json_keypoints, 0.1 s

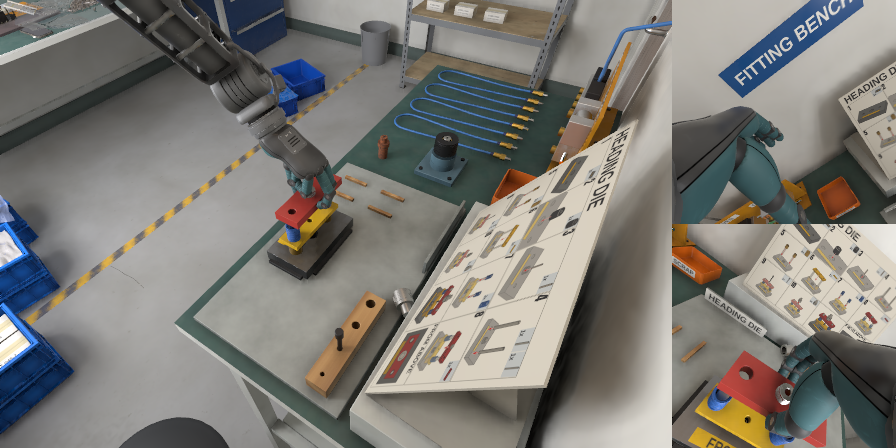R 224 -398 162, 0 -1 -100, 100 0 0, 44, tips 15 17 124, 24 76 125, 7 76 125, -11 43 55. L 456 -57 496, 0 0 -100, -100 0 0, 96, tips 15 12 123, 21 -106 124, 4 -106 125, -13 -107 122. Camera 571 -803 658, -39 55 -74, 83 56 -3
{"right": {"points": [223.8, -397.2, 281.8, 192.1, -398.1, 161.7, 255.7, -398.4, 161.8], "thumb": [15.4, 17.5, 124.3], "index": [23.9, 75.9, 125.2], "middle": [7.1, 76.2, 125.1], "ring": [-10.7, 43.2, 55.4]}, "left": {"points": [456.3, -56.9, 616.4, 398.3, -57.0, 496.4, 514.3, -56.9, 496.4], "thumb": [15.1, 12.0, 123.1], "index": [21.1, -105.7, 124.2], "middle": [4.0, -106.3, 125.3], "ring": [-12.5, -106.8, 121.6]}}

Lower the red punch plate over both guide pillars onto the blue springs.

{"right": {"points": [220.4, -395.1, 280.8, 194.9, -395.6, 161.0, 244.0, -395.8, 160.6], "thumb": [19.0, 57.1, 111.1], "index": [21.7, 55.0, 120.2], "middle": [6.0, 56.3, 118.8], "ring": [-10.8, 43.2, 55.3]}, "left": {"points": [456.3, -57.0, 616.5, 398.3, -57.1, 496.6, 514.3, -57.0, 496.5]}}
